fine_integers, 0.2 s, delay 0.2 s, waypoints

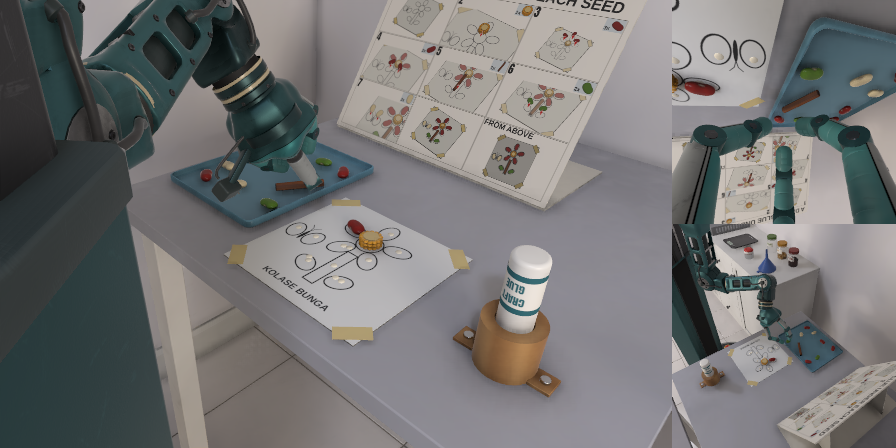R 421 -109 76, 65 -21 -73, 68 58 44, 28, tips 0 -23 152, 19 11 152, -20 11 152. Base. Camera -205 -182 366, 85 3 -52, 5 -100 3
42081,-10934,7629,11617,20959,1829,2848,0,-2279,15213,1929,1114,15208,-1953,1128,15206,0,0,0

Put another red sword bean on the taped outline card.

43308,-8564,7608,14676,19265,3956,2852,0,-2220,15212,1895,1152,15212,-1858,1099,15209,12,1,-1
